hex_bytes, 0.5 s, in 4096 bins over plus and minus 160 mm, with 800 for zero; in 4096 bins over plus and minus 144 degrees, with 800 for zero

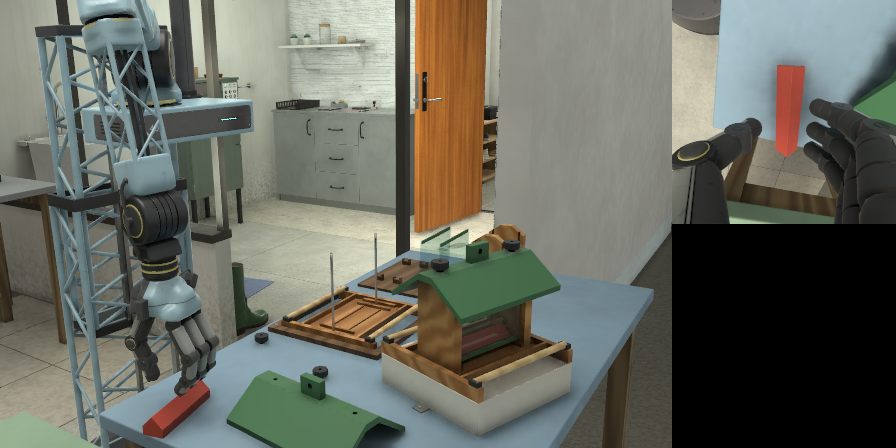R -298 537 1080, 1 100 0, 93 -1 -37, 54, tips 0 -39 176, 30 38 178, 0 38 178, -30 38 178. Base. Camera 609, -1 25 97, 100 3 0

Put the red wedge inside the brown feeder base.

72C8508427FD8007FAA4B800800800800800800800800800800800800800800800
